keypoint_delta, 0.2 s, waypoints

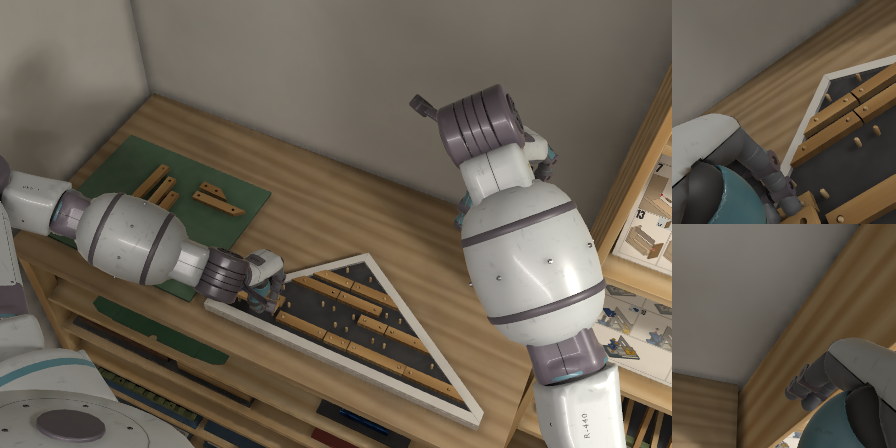R 266 823 728, 0 100 0, 78 0 62, 119, tips 21 -14 152, 30 130 154, 6 130 155. L -106 1322 870, -2 100 1, -41 0 -91, 19, tips 21 -37 153, 34 -75 155, 9 -77 155. Base. Camera 1391, 3 78 63, 100 -3 0

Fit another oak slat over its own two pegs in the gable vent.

R500500500 L500512499505499515493499487t500496499i499502499m500501499
